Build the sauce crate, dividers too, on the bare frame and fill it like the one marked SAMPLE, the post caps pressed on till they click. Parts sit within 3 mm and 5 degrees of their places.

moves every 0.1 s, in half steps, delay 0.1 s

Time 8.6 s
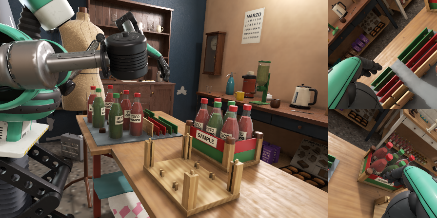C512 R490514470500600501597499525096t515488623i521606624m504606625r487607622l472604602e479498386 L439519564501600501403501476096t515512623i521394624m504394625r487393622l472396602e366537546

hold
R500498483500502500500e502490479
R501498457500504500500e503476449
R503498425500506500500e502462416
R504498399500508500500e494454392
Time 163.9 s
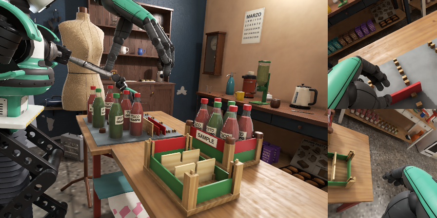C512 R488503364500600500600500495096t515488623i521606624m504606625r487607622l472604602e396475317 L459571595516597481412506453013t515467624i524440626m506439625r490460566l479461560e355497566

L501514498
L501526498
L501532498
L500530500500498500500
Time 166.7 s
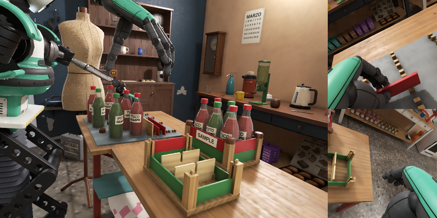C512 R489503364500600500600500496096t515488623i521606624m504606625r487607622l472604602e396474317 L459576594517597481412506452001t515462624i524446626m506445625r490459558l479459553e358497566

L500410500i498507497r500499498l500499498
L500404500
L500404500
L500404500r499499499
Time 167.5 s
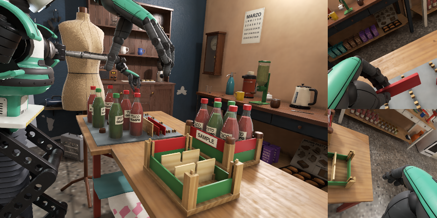C512 R488503364500600500600500495096t515488623i521606624m504606625r487607622l472604602e396474317 L459538594517597481412506452001t515462624i524446626m506445625r490458556l478458551e349493565

L498442499
L501468498
L500488500
L500498500
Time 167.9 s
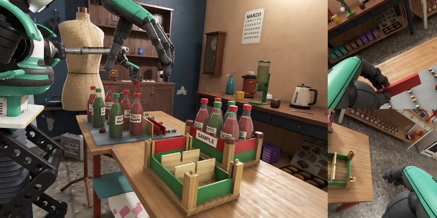C512 R488503364500600500600500496096t515488623i521606624m504606625r487607622l472604602e396474317 L458530594516597481412505452001t515462624i524446626m506445625r490458556l478458551e350492565

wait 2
B500496500
B500488500
B500478500
B501469500
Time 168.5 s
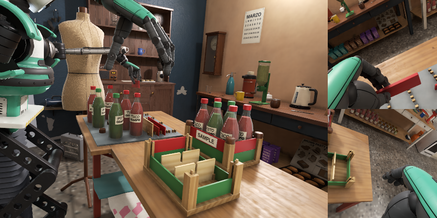C512 R489502362500600499600500496096t515488623i521606624m504606625r487607622l472604602e397474312 L459530592517597480412505452001t515462624i524446626m506445625r490458556l478458551e351492561

B501461500
B501454500
B501449500
B501444501
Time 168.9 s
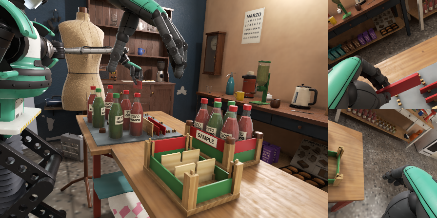C512 R495503345500600500600500495096t515488623i521606624m504606625r487607622l472604602e403474295 L465530576516597481412505452001t515462624i524446626m506445625r490458556l478458551e357492543

B501440501
B501438500
B502438500
B501439500
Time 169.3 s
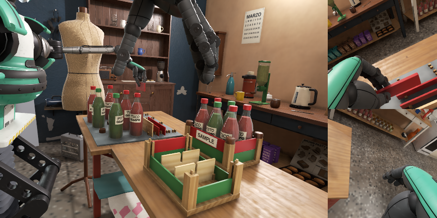C512 R504503318500600500600500496096t515488623i521606624m504606625r487607622l472604602e411474272 L474530549516597481412505452001t515462624i524446626m506445625r490458556l478458551e365492520

B501441500
B501445500
B501450501
B501456501
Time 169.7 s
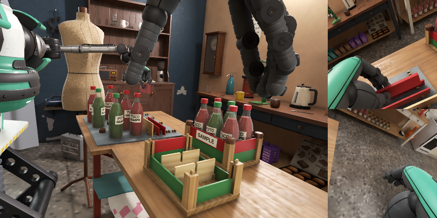C512 R511503299500600500600500496096t515488623i521606624m504606625r487607622l472604602e418474250 L480530530516597481412505452001t515462624i524446626m506445625r490458556l478458551e372492498

B501463500
B501472500
Lt502488496r500499500 B500481500
B500491500
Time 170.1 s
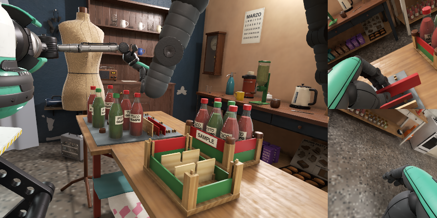C512 R516503285500600500600500496096t515488623i521606624m504606625r487607622l472604602e423474239 L485529515516597481412505452001t515462624i524446626m506445625r490458556l478458551e376492487

hold
hold
hold
hold
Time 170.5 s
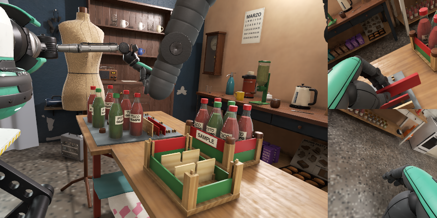C512 R515503285500600500600500496096t515488623i521606624m504606625r487607622l472604602e423474238 L485530516517597481412505452001t515462624i524446626m506445625r490457556l478458551e376492486

hold
hold
hold
L509502479500508500500
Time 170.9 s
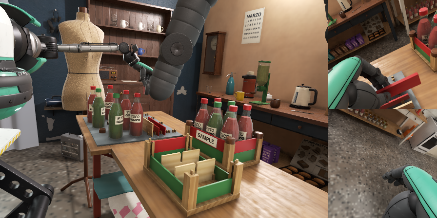C512 R516503285500600500600500496096t515488623i521606624m504606625r487607622l472604602e423474238 L485530515516597481412505452001t515462624i524446626m506445625r490457556l478458551e376492486

L520504452500516500500
L534506425503526500500
L540508410503530500500
L545508398501534498500
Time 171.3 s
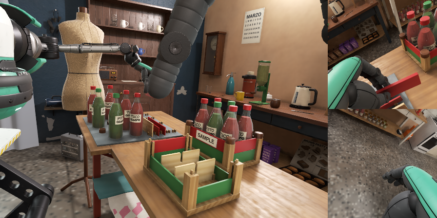C512 R516503285500600500600500496096t515488623i521606624m504606625r487607622l472604602e423474238 L489531505514597480407506464001t515462624i524446626m506445625r490457556l478458551e379492487

L543510397501534498500
L543510397501536498500
L544510399501536498500
L544508399501534498500
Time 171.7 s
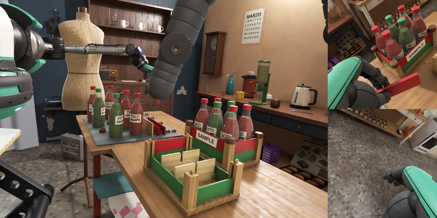C512 R516503285500600500600500496096t515488623i521606624m504606625r487607622l472604602e423474238 L498533483509597479401507488001t515462624i524446626m506445625r490457556l478458551e387492487

L545508398503534500500e560492501
L545510398503534500500
L545508398501534498500
L542510398500534500500
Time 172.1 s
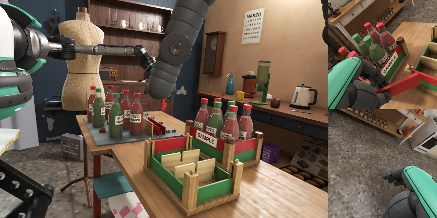C512 R516503285500600500600500496096t515488623i521606624m504606625r487607622l472604602e423474238 L508535460504598479402507516001t515462624i524446626m506445625r490457556l478458551e400491487

L543508397501536498500
L545508398501534498500
L545510398501534498500e580502476
L544510399501534498500e586500468
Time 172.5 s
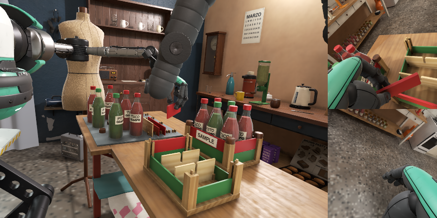C512 R516503285500600500600500496096t515488623i521606624m504606625r487607622l472604602e423474238 L516537441499598480407507537001t515462624i524446626m506445625r490457556l478458551e416492483

L542508398501534498500
L543510397501534498500
L545510398501534498500
L543510397503534500500e584508439
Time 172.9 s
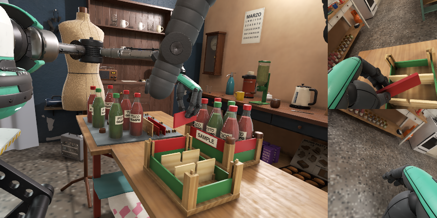C512 R516503285500600500600500496096t515488623i521606624m504606625r487607622l472604602e423474238 L525539420495598482419507559001t515462624i524446626m506445625r490457556l478458551e434494474

L543508397504534498500e583506430
L543508397502534497500e580508421
L544510399501534498500e575514411
L540518407501532498500e566516407
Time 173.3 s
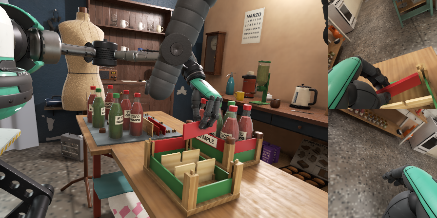C512 R516503285500600500600500496096t515488623i521606624m504606625r487607622l472604602e423474238 L535541396490599486439505579001t515462624i524446626m506445625r490457556l478458551e451496457

L533530419501526498500e556520409
L521536448501516498500e531520438
L510538477501508498500e513518467
L502528497
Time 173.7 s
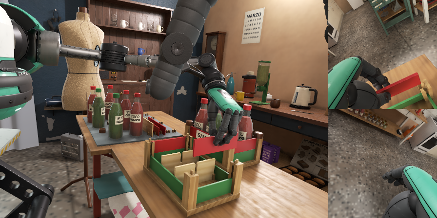C512 R516503285500600500600500496096t515488623i521606624m504606625r487607622l472604602e423474238 L540547385489599489450504586001t515462624i524446626m506445625r490457556l478458551e458500443

hold
hold
hold
hold
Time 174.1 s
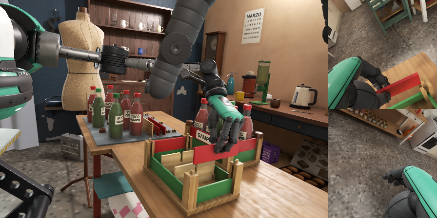C512 R516503285500600500600500496096t515488623i521606624m504606625r487607622l472604602e423474238 L540550385489599489450504587001t515462624i524446626m506445625r490457556l478458551e458501443

hold
L500498500
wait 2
L501500498502498497500
L500504497504496495500
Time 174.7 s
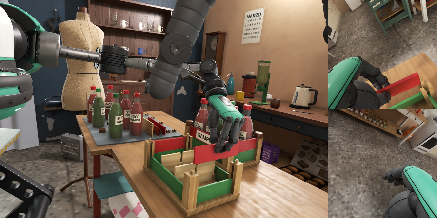C512 R516503285500600500600500496096t515488623i521606624m504606625r487607622l472604602e423474238 L540550385490599489450504587001t515462624i524446626m506445625r490457556l478458551e458501443

L498506499505494497500
L497506500505494497500
L497510500504496495500
L498516499
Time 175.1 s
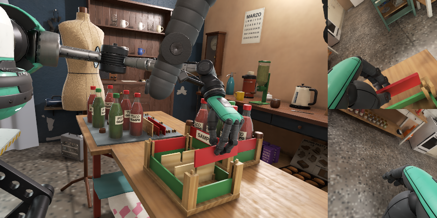C512 R516503285500600500600500496096t515488623i521606624m504606625r487607622l472604602e423474238 L540552385493599492447503585001t515462624i524446626m506445625r490457556l478458551e457500445

L498516499
L500512500
L500512500
L500512500
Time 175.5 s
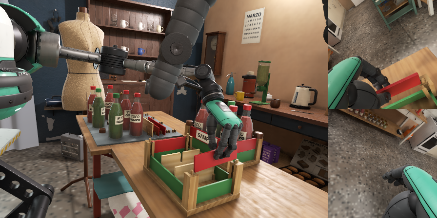C512 R516503285500600500600500496096t515488623i521606624m504606625r487607622l472604602e423474238 L540555384494599492447503585001t515462624i524446626m506445625r490457556l478458551e457502445

L500510500
L500508500
L498508499
L498506499500500503500
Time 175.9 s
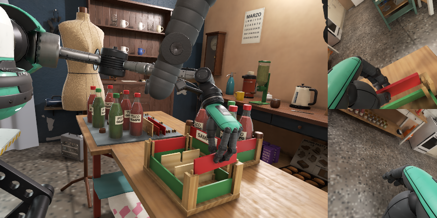C512 R516503285500600500600500496096t515488623i521606624m504606625r487607622l472604602e423474238 L540557384494599492447503585001t515462624i524446626m506445625r490457556l478458551e457503445

L500506500499500504500
L502506501496500505500
L502510501496500505500
L502512501498500506500
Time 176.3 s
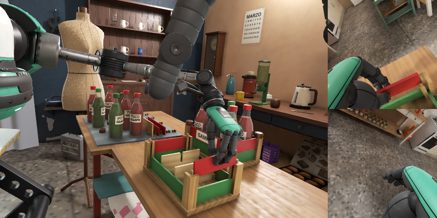C512 R516503285500600500600500496096t515488623i521606624m504606625r487607622l472604602e423474238 L540559384490599490447503585001t515462624i524446626m506445625r490457556l478458551e458504443

L503514502497500508500
L503512502t503488496m499506497
L502508501498500503500
L500502500
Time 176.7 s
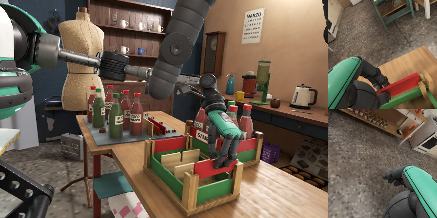C512 R516503285500600500600500496096t515488623i521606624m504606625r487607622l472604602e423474238 L540561385487598489447503585001t515462624i524446626m506445625r490457556l478458551e459506440

hold
hold
L500516500499500502500
L500532500498502503500
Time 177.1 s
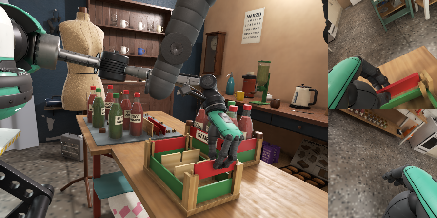C512 R516503285500600500600500496096t515488623i521606624m504606625r487607622l472604602e423474238 L540562385486598488447503585001t516462624i524446626m506445625r490457556l478458551e459507439

L500534500498502503500
L502522501t502491497i499505498m500504498
Lt501497499i500502499m500501499
Lt500501500i500499500m500499500
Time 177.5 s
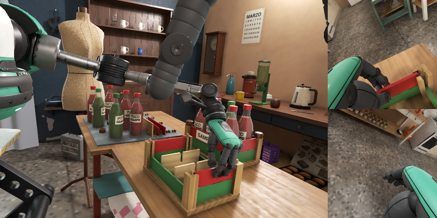C512 R516503285500600500600500496096t515488623i521606624m504606625r487607622l472604602e423474238 L540567385484598487448503585002t516462624i524446626m506445625r490457556l478458551e459510437

Lt500501500i500499500m500499500
L500500500t500502500i499498500m500498500
Lt500502500i500498500m500498500
Lt500504500i500494500m500495500r500501501l500501501
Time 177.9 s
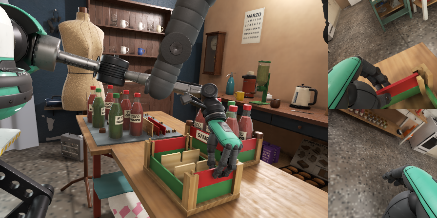C512 R516503285500600500600500496096t515488623i521606624m504606625r487607622l472604602e423474238 L541567385485598487448503585007t515465625i524443626m506442625r490457556l478458551e459510437

Li500495500m500496500r500500503
Lt500502500r500501504l501502505
Lr500503504l501501504
Lr500502506
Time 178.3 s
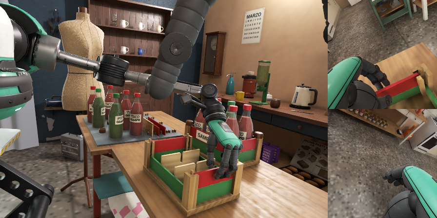C512 R516503285500600500600500496096t515488623i521606624m504606625r487607622l472604602e423474238 L540567385485598487448503585014t515468625i524439626m506439625r490460561l479460555e459510437

Ll500500502
hold
Lr500500502l500500502
Lr500500502
L499496502l500500502
L499476502
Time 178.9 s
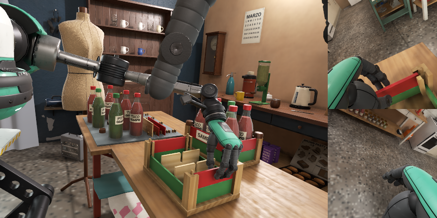C512 R516503285500600500600500496096t515488623i521606624m504606625r487607622l472604602e423474238 L540567385485598487448503585014t515468625i524439626m506439625r490460566l478460558e459510437

L499454502e500472516
L497436510500498500500l501500501
L494432523502494501500i500501500
L489438550502486504500
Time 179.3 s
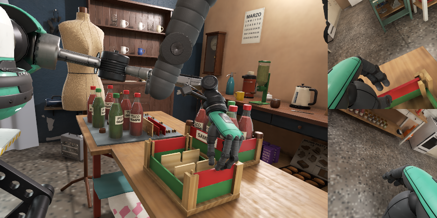C512 R516503285500600500600500496096t515488623i521606624m504606625r487607622l472604602e423474238 L540558386485598487447503585014t515468625i524439626m506439625r490460566l478461559e458503442

L484452572503480505500
L481472595503476505500e460474573
L478490605506474505500
L476500611506472505500
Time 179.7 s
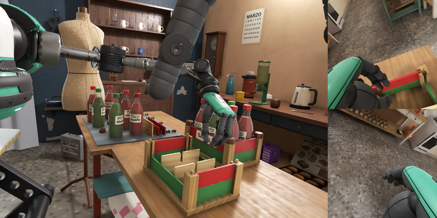C512 R516503285500600500600500496096t515488623i521606624m504606625r487607622l472604602e423474238 L537549402484598488435499576014t515468625i524439626m506439625r490460566l479460559e451498457

L477500610506472505500
L478500610505470507500e451486553
L477500610505472507500e454484545
L475500610506472505500e454486543
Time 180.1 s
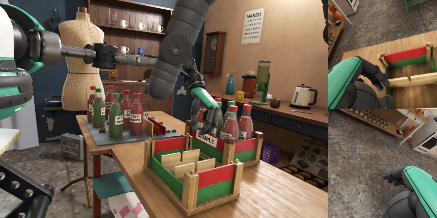C512 R516503285500600500600500496096t515488623i521606624m504606625r487607622l472604602e423474238 L532549424483598488421494560014t515468625i524439626m506439625r490460566l479460559e441496468

L472500610506472505500e453490540
L470500609506470505500e450490537
L467504606507470508500e452492531
L464504607508472506500e452492529
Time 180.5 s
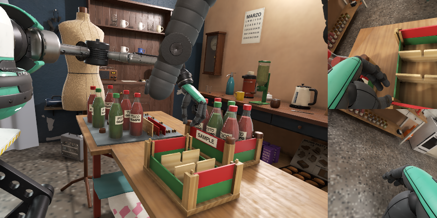C512 R516503285500600500600500496096t515488623i521606624m504606625r487607622l472604602e423474238 L526550450482598488409488540014t515468625i524439626m506439625r490460566l479460559e431494476

L463504606506472505500e453494527
L457506603506472505500e452494526
L455508602506470505500
L454506601506470505500
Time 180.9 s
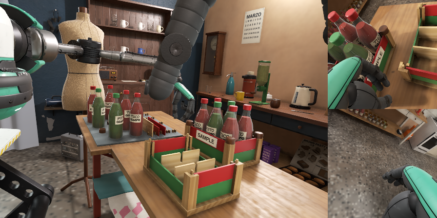C512 R516503285500600500600500496096t515488623i521606624m504606625r487607622l472604602e423474238 L518551469481598489404484523014t515468625i524439626m506439625r490460566l479460559e420493482

L449508600508472506500
L446510598508472506500
L445510596506472505500
L442512597506472505500e456494511
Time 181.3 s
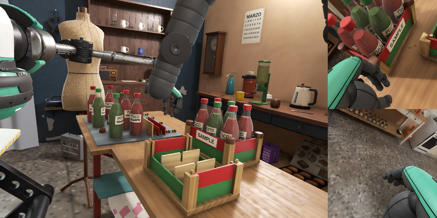C512 R516503285500600500600500496096t515488623i521606624m504606625r487607622l472604602e423474238 L508553489480597489402480501014t515468625i524439626m506439625r490460566l479460559e410494485

L440512595506472505500
L439510594506470505500
L438512591505470507500
L440512593505472507500
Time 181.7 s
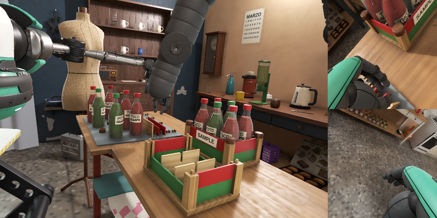C512 R516503285500600500600500496096t515488623i521606624m504606625r487607622l472604602e423474238 L494556511479597488405477477014t515468625i524439626m506439625r490460566l479460559e402493487

L441514594506472505500
L441518591508472506500
L447524580506476505500
L465534554505484504500
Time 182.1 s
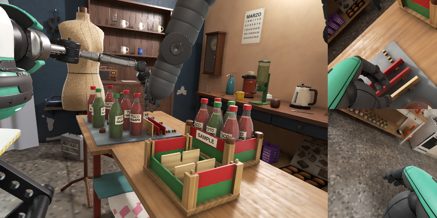C512 R516503285500600500600500496096t515488623i521606624m504606625r487607622l472604602e423474238 L484559528478597487412475461014t515468625i524439626m506439625r490460566l479460559e399495487

L483538528e504504498
L497528508502498501500e508500499
hold
hold
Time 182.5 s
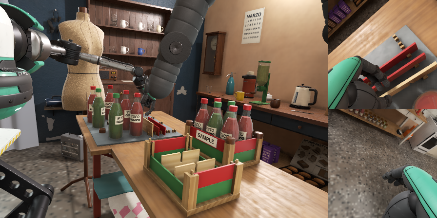C512 R516503285500600500600500496096t515488623i521606624m504606625r487607622l472604602e423474238 L480565534477597487414474456014t515468625i524439626m506439625r490460566l479460559e400495487

hold
L498516499
L496532499
L496538499
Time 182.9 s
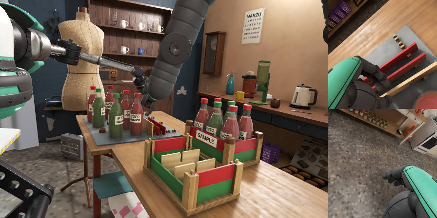C512 R516503285500600500600500496096t515488623i521606624m504606625r487607622l472604602e423474238 L480567533477597488414474456014t515468625i524439626m506439625r490460566l479460559e400496487

L500530500
L503524500
L502520501
L500512500
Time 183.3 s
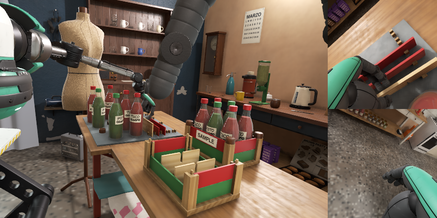C512 R516503285500600500600500496096t515488623i521606624m504606625r487607622l472604602e423474238 L480573533477597488414474456014t515468625i524439626m506439625r490460566l479460559e402498487

hold
hold
Lt500497500i500504500m500503500
Lt500494500i500506500m500505500
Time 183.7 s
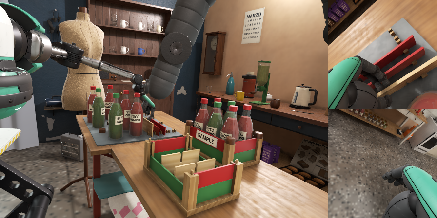C512 R516503285500600500600500496096t515488623i521606624m504606625r487607622l472604602e423474238 L480574533477597488414474456013t515467625i524440626m506439625r490460566l479460559e402498487

Li500506500
Lt500495500i500506500m500505500
Lt500500499i500501499m500505500
Lt500500499m500505500
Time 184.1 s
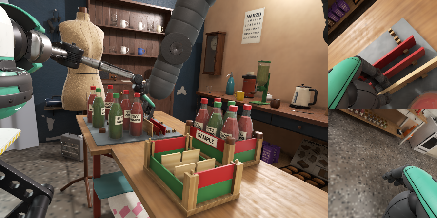C512 R516503285500600500600500496096t515488623i521606624m504606625r487607622l472604602e423474238 L480574533477597488414474456004t515464625i524445626m506445626r490460566l479460559e402498487

Lt500494498i499504498m500501499
Lt501488497i499507499m500501498r500500498l500500499
Lt501484495i498508498m500503497r500500497l500500497
L500496500t501485496i498508498m500505498
